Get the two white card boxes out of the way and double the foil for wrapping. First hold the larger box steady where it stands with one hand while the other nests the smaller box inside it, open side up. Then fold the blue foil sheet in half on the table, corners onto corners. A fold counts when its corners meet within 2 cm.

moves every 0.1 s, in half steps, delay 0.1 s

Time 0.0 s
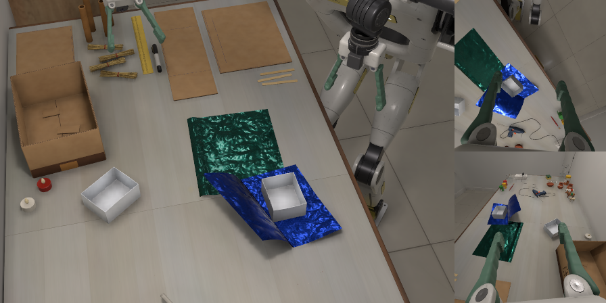C549 R433779588531548418410486458124e444772711 L571785544500600500584500446124e635703510

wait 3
R498502498500502498500
R498506498
R498508498503502497500
R499510496503504495500e499506496
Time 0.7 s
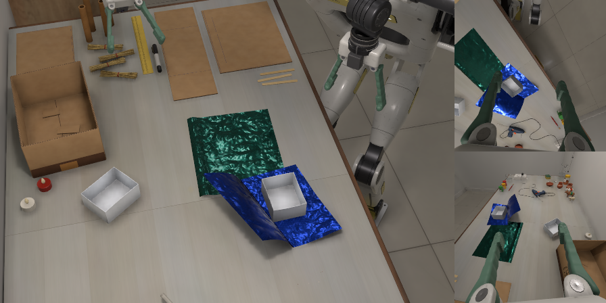C549 R433780588530548418409488459124e444772711 L571785544500600500584500446124e635703510

R497512493503506495500e499514494
R497514493504506493500e499514494
R495516493504506493500e497510493
R496516491504506493500e498512491
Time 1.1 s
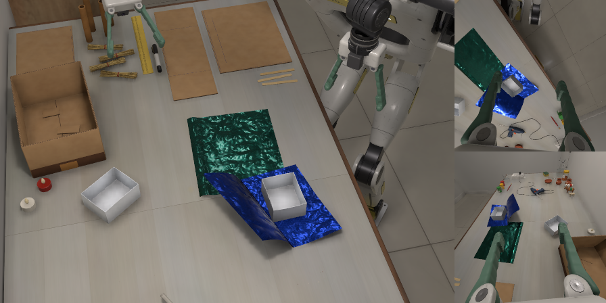C549 R433782586529549418407493463124e443774710 L571785544500600500584500446124e635703510

R498518489504508491500e498514491
R497520487505508489500e496512489
R499522485507508489500e497514487
R500524484507510489500e495516485
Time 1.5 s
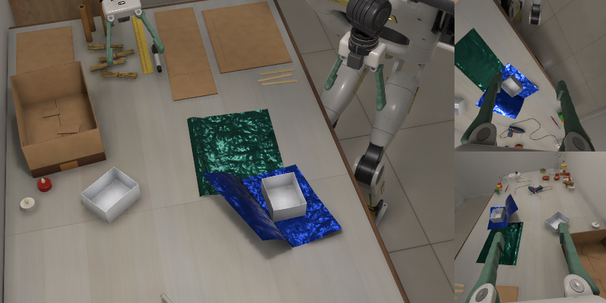C549 R432786584529550418405502468124e443776708 L571785544500600500584500446124e635703510

R500526482507510489500e496520483
R500526480507508487500e494516480
R503526476507508487500e494514480
R506526475509510488500e495514478
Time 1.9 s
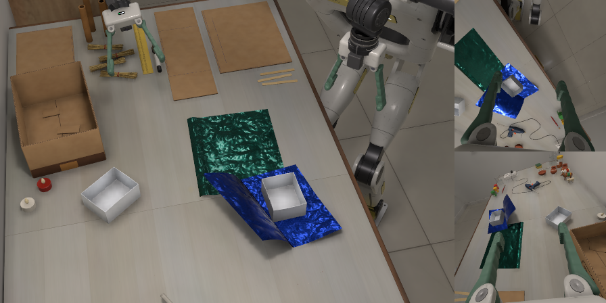C549 R432792580528551419404512474124e442779704 L571785544500600500584500446124e634703510

R508528473509510488500e493514476
R508528473509510488500
R509528469509510488500
R509526467511510488500
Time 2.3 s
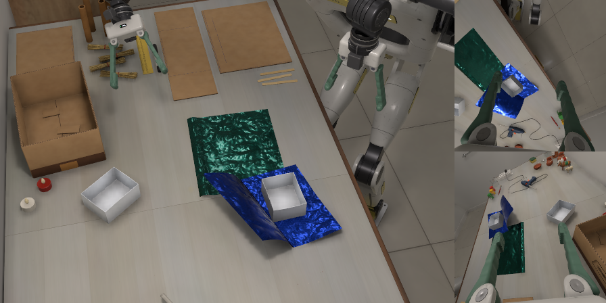C549 R434798574527554420404522482124e440782699 L571785544500600500584500446124e634703510

R514526466511510488500e491508467
R516526467511510488500e491504467
R516526465510510490500e491502467
R517524463512510492500e490500463
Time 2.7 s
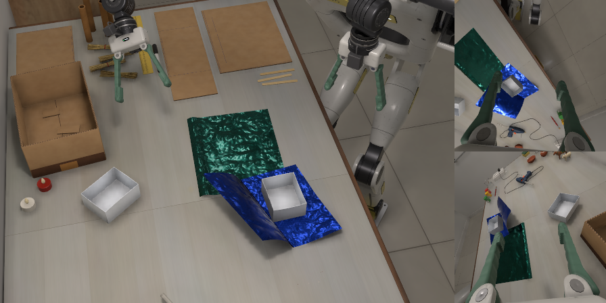C549 R437804566527558423406532492124e438784691 L571785544500600500584500446124e634703510

R518524463512510492500e490498461
R518522463512510492500e491498459
R518520465512510494500e489492457
R518518465513510497500e489488457
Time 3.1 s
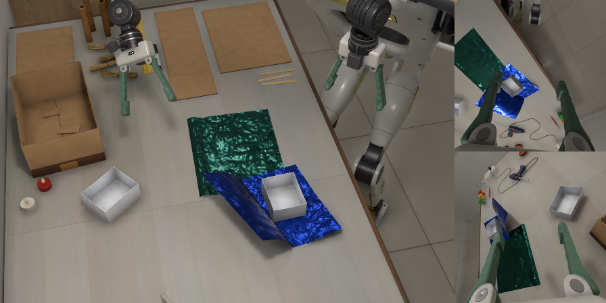C549 R441809558525563427407538502124e436784683 L571785544500600500584500446124e634703510

R516516465513510497500e489484457
R516514467513510499500e491484457
R515514469512510501500e493482459
R513512470512510503500e493478459
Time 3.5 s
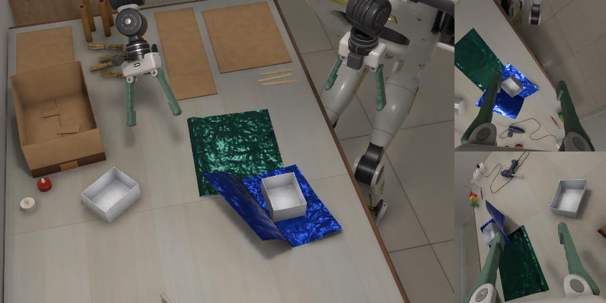C549 R444812551521570431409539512124e434781673 L571785544500600500584500446124e634703510

R508510471512512503500e493474457
R506508473511512505500e495472460
R503506476509512506500e496472464
R501504478509512506500e496468464
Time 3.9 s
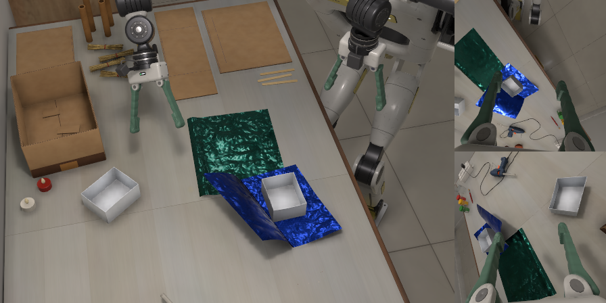C549 R446815545513576436409535523124e432776664 L571785544500600500584500446124e634703510

R498500479508514508500e497464460
R494498482508514510500e498462463
R491496484508512510500e499462467
R487494487506512510500e501464469
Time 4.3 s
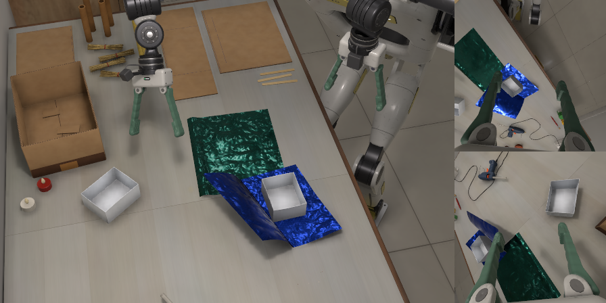C549 R446815540503580440410528534124e432769657 L571785544500600500584500446124e634703510

R486494489506514512500e502464474
R484492490506514512500e503462476
R481490492504514511500e503462478
R481488494503512513500e502466482
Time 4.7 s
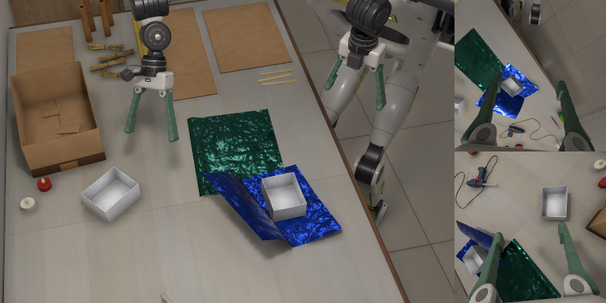C549 R442813538491582444412520544124e432761651 L571785544500600500584500446124e634703510

R479488495503512513500e504462480
R477482495502512511500e506462481
R478484497500512510500e505468487
R478486499500512510500e505472489
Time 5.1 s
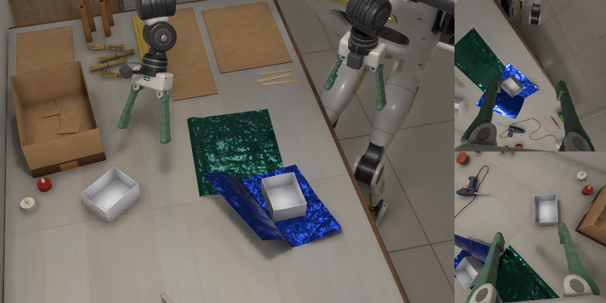C549 R438810537480582446415512551124e433753647 L571785544500600500584500446124e634703510

R478484499500510510500e507470489
R478482499500510510500e507470489
R479486502500510510500e505472489
R482486500500508508500e506474491
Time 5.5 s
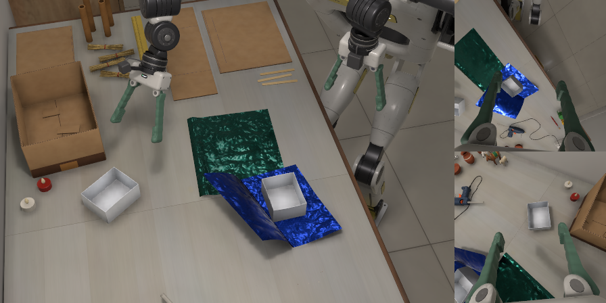C549 R433807537468580448419506558124e434747645 L571785544500600500584500446124e634703510

R484484500500506508500e506478493
R485488501501506506500e505482495
R487490501499506506500
R490490500
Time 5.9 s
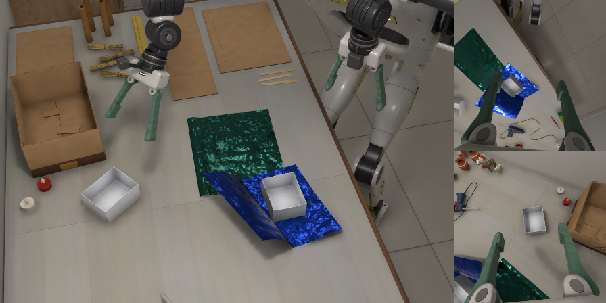C549 R429804537462578450422501562124e435742643 L571785544500600500584500446124e635704510

R493496503499502504500
R496496501
R498498500
hold
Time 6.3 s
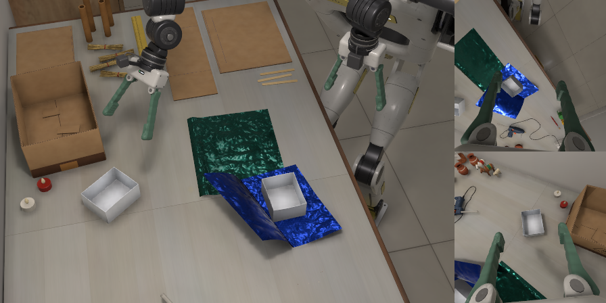C549 R428803537459576450423500563124e435741643 L571785544500600500584500446124e635703510

R500500500
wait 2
R500506500 L500504500
R500520500e496538491 L500518500e497516495
R500536500502500498500e490572488 L498534498e495534493
R498550500e489590485 L498546498e494546490
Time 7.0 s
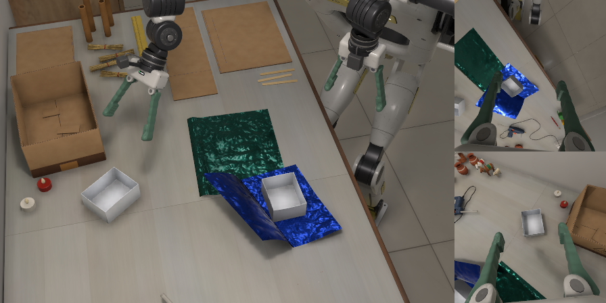C549 R428803537459576450423500563124e435744643 L571786544500600500584500446124e634705509

R497556497e490586488 L498554498e493552486
R498554500e492566492 L500552500e493550486
R500544500e493546494 L502544500e494544490
R502536500e493536494 L500538500e495540493
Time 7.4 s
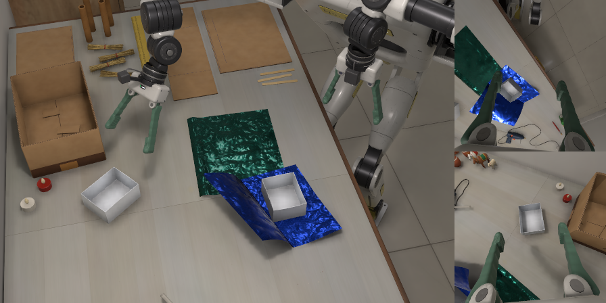C549 R427816537460577451423500563124e433762640 L571798543500600500584500446124e633715506

R502542500e493536496 L500542500e494544490
R500544500e493536496 L500542500e494544490
R498538500e493532496 L500540500e496542491
R500534500e493530496 L500536502e495540493
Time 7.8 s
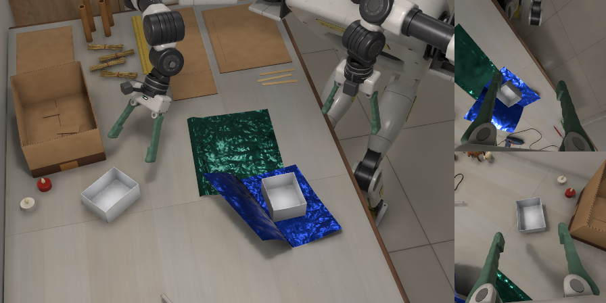C549 R428825537460577451422500563124e431770640 L571807543500600500584500446124e631725504

R500526500e495528497 L502528502e499536496
R502512502500500502500e497516497 Le500520500
R502500502
hold
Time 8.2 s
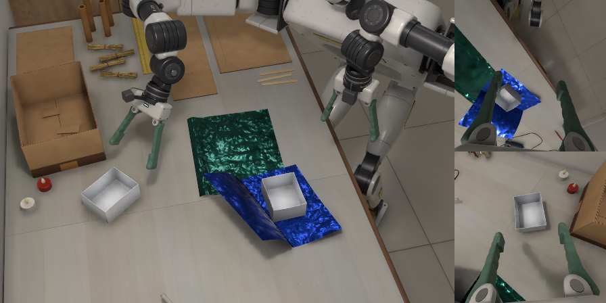C549 R428831537459577451423500563124e430776639 L571813544500600500584500446124e631732503

hold
hold
R497506497
R490520488500502500500e501494496
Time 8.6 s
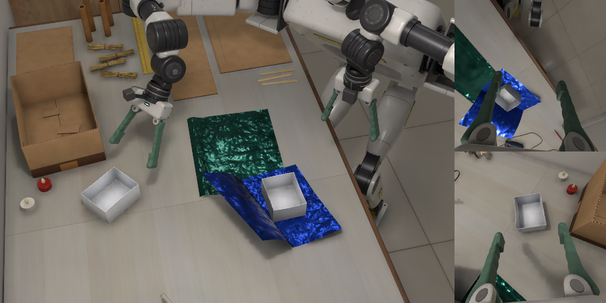C549 R428830537459577450423500563124e430775639 L571813544500600500584500446124e631732504

R480538477e504486493
R471552467498502500500e505496489
R466560462e501516486
R466564460498502500500
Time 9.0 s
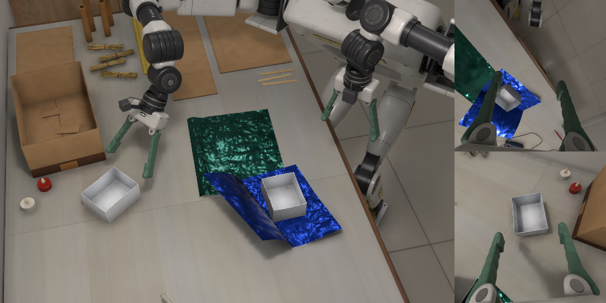C549 R424837532459577451423500564124e431774637 L571813544500600500584500446124e631732504

R467560464
R474548470e502536482
R482532478e500530490
R490516490
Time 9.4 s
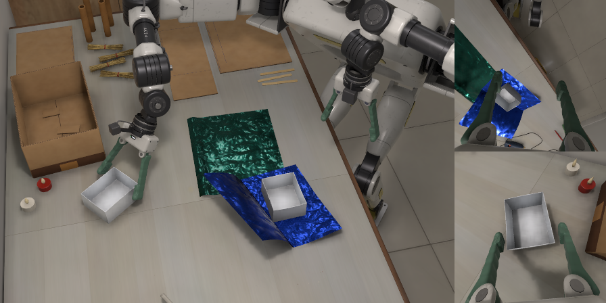C549 R417849525458577452424500565124e431780632 L571813544500600500584500446124e631732504

R497506497
hold
R500500500500500500473
hold
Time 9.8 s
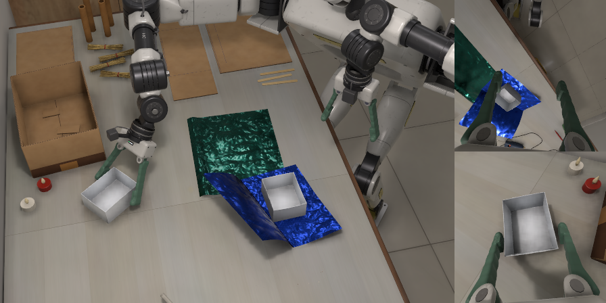C549 R416852523458576451424500565124e431783632 L571813544500600500584500446124e631732504

hold
hold
hold
hold
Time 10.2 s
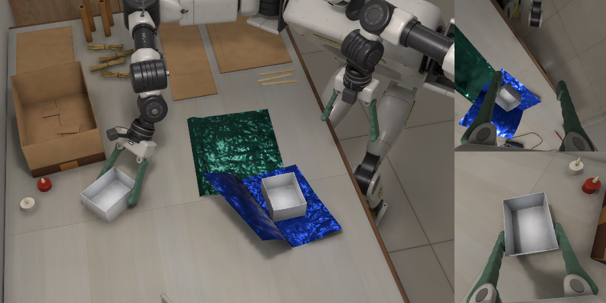C549 R416851523458577451424500565105e431782632 L571813544500600500584500446124e631732504

hold
hold
R506498499500508500493
R511496498500516500504
R515496495502524500500
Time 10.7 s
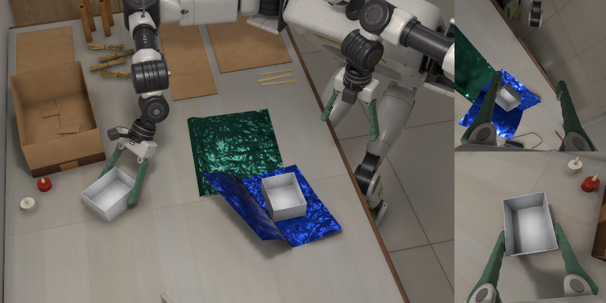C549 R417851523457576452427501568102e431782631 L571813544500600500584500446124e631732503

R517498496502528500500e524476440
R520498494500532500500e532466431
R520498494500532500500e536466430
R517498496502532500500e543462428
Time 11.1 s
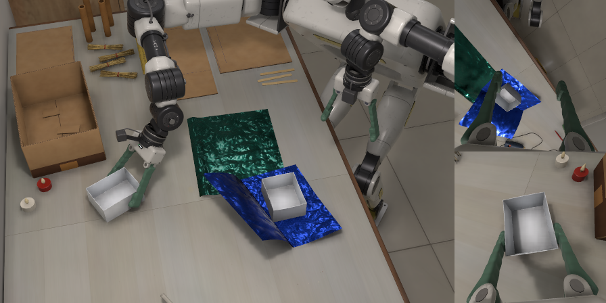C549 R420851522448577462442501582102e436778620 L571813544500600500584500446124e631732504

R517500498502530500500e544468432
R515502497502524500500e539478443
R511506498502518500522e530486459
R505504497500510500500e517492477
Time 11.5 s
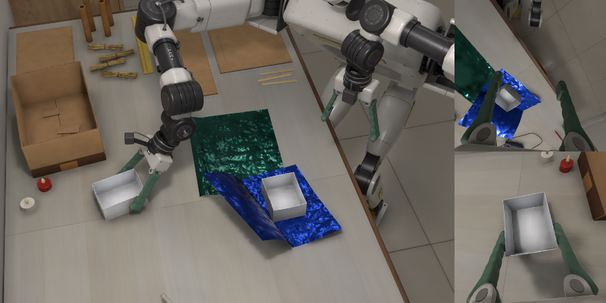C549 R424851521442577474460500591102e444772606 L571813544500600500584500446124e631732504

hold
hold
hold
hold
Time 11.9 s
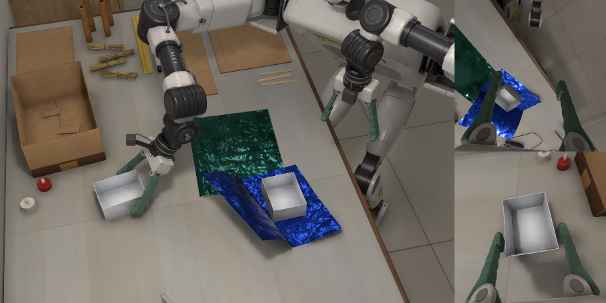C549 R424851521441577476462500593124e446771603 L571813544500600500584500446124e631732503

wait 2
R507476504e505466503 L494496488504492501500
R517450506e516436503 L491490477508482502500e508508493
R529430498500496500500e528414502 L489484467512472503500e531506490
R539428488502490498500e539406500 L484480460515468505500e541506493
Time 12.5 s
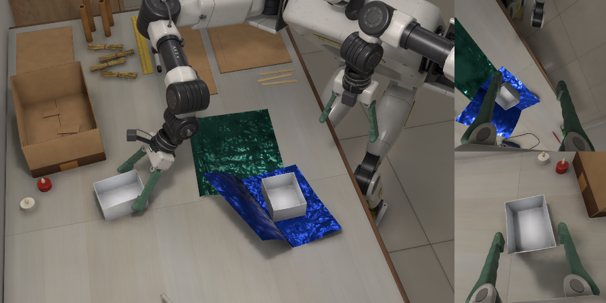C549 R426846522441577475462501593124e448764604 L570812541500600503588502452124e633733502

R554438471507480497500e542420495 L483480457515466505500e539508490
R566450451507470497500e535448489 L481480457515464505500e531510490
R570462442507466495500e528472486 L481480457515464505500e528510492
R571466440507466495500e520490484 L481480457516466503500e526508494
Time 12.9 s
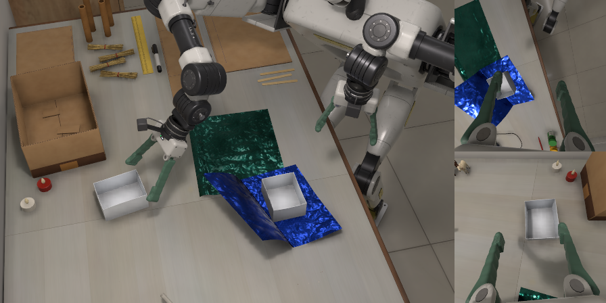C549 R437833516445578469449498586124e456748603 L566807532494599514597509476124e640734500

R574468445507464495500 L481480457515466505500e522508495
R576474453505464495500 L482482459513464505500e524510493
R580480464505464497500 L488482462513464505500e525514491
R581486477507464497497 L489484467515466505500e528510494
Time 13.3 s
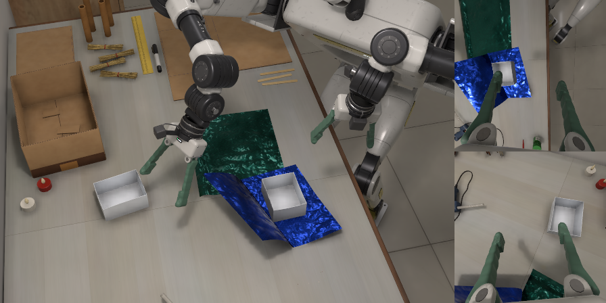C549 R453826504457581461428496570124e460746600 L562803523486596523599513503124e645736499

R583494486507464495500 L490488469515466505500e530514492
R585498494505464495496 L494492474516466503500e531520489
R587504503505464495500 L498496479516466503500
R590506512507464495500e494508501 L502498484515466505500
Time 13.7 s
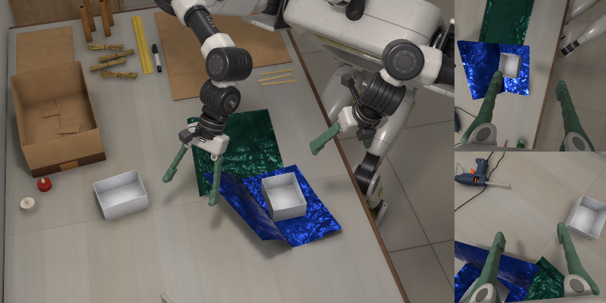C549 R468825501468584456414495551120e462743599 L560801517478593528595514527124e651740497

R592512518507464495500e492514498 L508502492515464505500
R593516523507464495495e494510499 L513504497515464505500
R592516527507466495500e492524492 L517510506515466505500
R594518529507466495500e492528488 L522516513516466503500
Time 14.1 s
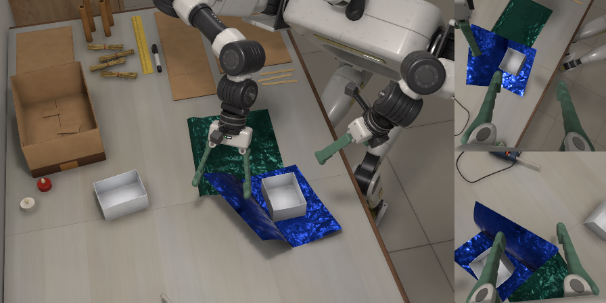C549 R488826504483587453404495526118e462745599 L561801514467589532584512553124e661747494

R593522531507464495500 L529522519516466503500
R595520532507464495496 L532522523517466506500
R595518533507464495500 L535524528517466506500e569564503
R592518531507466495500 L533524526516468503500e561564501
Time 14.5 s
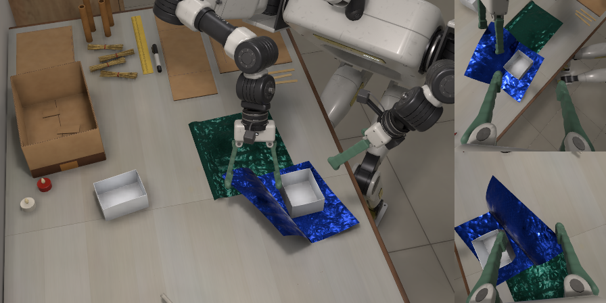C549 R511831511499589455400497497111e461749596 L567805518454583531565507576124e676758493

R572516526507472497500 L526522520514472503500e549550509
R551512520505480497500 L519516515510480502500e541530509
R528504510503488497500 L512506509506490501500e523516507
R509502504
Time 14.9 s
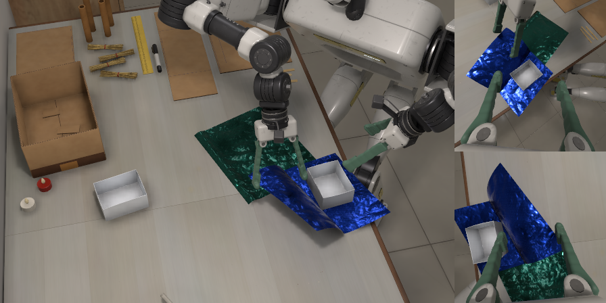C549 R527834517509591460403499476111e464750593 L573809523446579529547501588124e687768495

hold
L498500500
hold
R500496500 L500504498500502500486
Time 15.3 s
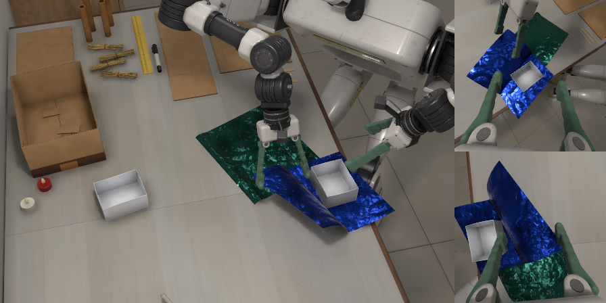C549 R528834517511591461403500474111e464751593 L574809523446579529546500589124e688769495

R496478499 L501516488500504500500
R494454501 L501532478500508500463
R492432519 L499546467500512500500
R492424537e493452541 L500556461500514500460
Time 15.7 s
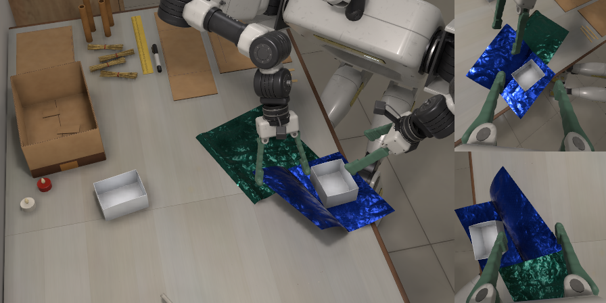C549 R527829517511591461403501474111e464748595 L574813521446579531549500587105e688771495

R493434541e493456541 L501558459500514500473
R495452534 L501560457498516500464
R496476520 L502562455498516500500
L499566457500514500467
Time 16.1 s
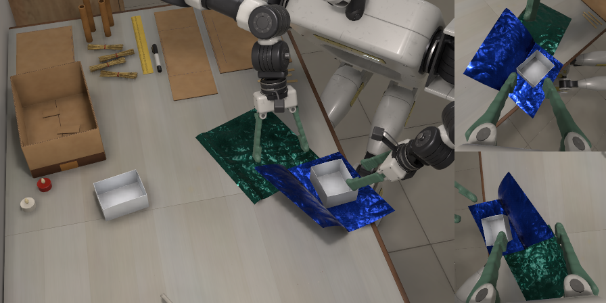C549 R526816524511591460403500474111e462740603 L574824513450579536557499582061e686777493

L500578461500512500500e484520490
L501590467498512500500
L500588480
R500500500 L500580492
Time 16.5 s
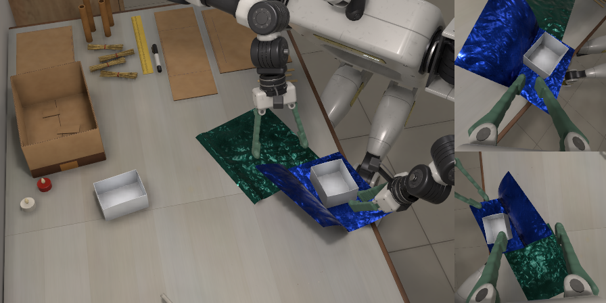C549 R526814526511591461403500474111e462739604 L574842504455579542567499574023e681782490

L502558498
L500534500
L500516500
hold
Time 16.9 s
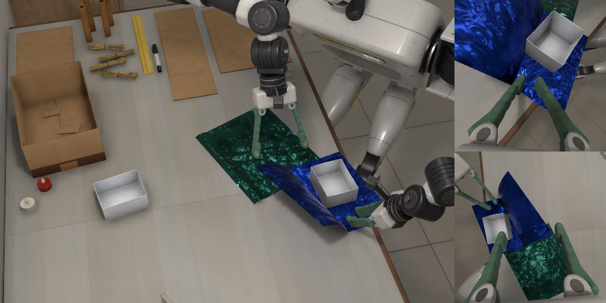C549 R526814526511591461403500474111e462739603 L574854503455579542568500573022e681787490

hold
hold
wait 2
R501500496
hold
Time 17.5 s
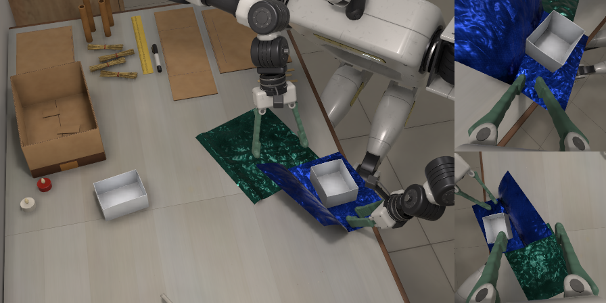C549 R526814526511591461403501474111e462739603 L574854503455579542568500574022e681787490

hold
R498502498
hold
L496512499
L488508497
L475506492500502500500
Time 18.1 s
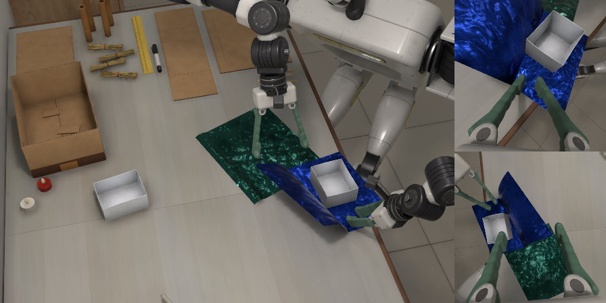C549 R526814526511591461403500474111e462739603 L574854503455579542568500574022e681787490

L461506489
L454506488
L452506487500502500500
L452506485e450492487
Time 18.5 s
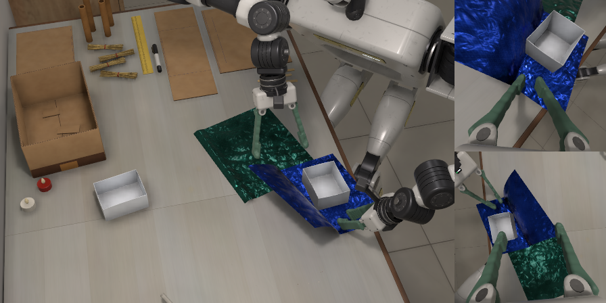C549 R526814526511591461403500474111e462739603 L567854500455579542569500573023e673787487

L452506485500502500500
L452506485
L450506485
L450506485500502500500
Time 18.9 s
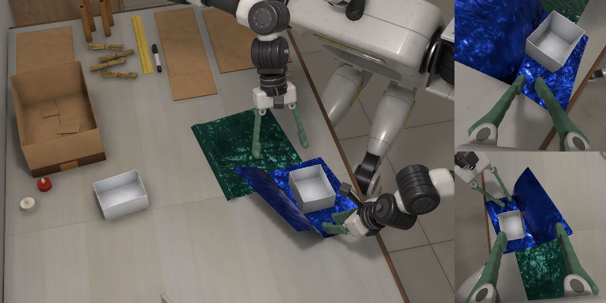C549 R526814526511591461403500474111e462739603 L557854497456579543570500571023e663785485

L450506487
L452508487
L452508485498500500500
L454508486500502500500
